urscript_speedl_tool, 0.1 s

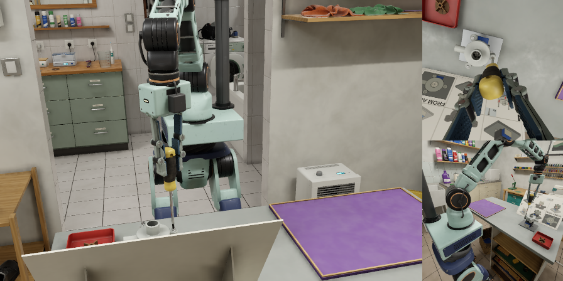R -100 360 860, 0 100 0, 75 0 66, 31. Base. Camera 636, -1 34 94, 100 2 0

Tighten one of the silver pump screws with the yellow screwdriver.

speedl(in_tool([-0.001, 0.005, -0.005, -0.01, -0.01, -1.75]), a=5)
rq_move(255)
set_base([0.000, 0.000, 0.00])
